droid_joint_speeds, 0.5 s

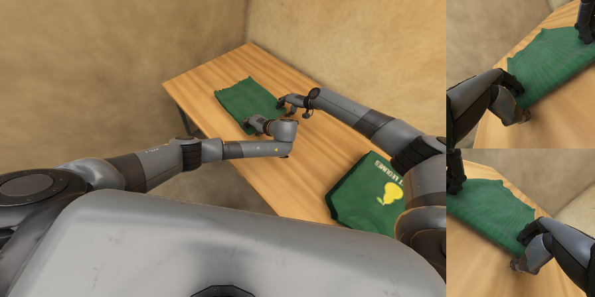R joints 53 51 -67 68 108 -28 -40, 698 -217 23, 13 15 -98, 70 69 20, 42, tips 17 17 123, 26 76 125, 6 76 124, -15 76 121. L joints 48 -4 -72 62 2 -103 117, 556 -72 22, 13 14 -98, -70 -69 -19, 41, tips 16 -18 123, 26 -76 125, 6 -76 124, -15 -76 121. Torso joints 686. Base. Head 9 62. Camera 114 10 621, 46 7 -88, 16 -99 0

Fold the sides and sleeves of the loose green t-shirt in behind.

[-0.01, -0.04, 0.02, -0.06, 0.01, -0.02, -0.05, 0.56, 0.000, 0.000, 0.000, 0.000, 0.000, 0.000, 0.000, 0.000, 0.000, 0.000, 0.000, 0.000, 0.00, -0.01, 0.00, -0.04, 0.01, 0.02, 0.00, 0.56, 0.001, 0.002, 0.002, 0.000, 0.000, 0.000, 0.000, 0.000, 0.000, 0.000, 0.000, 0.000, 0.000, 0.000, 0.000, 0.000, 0.00, 0.00]
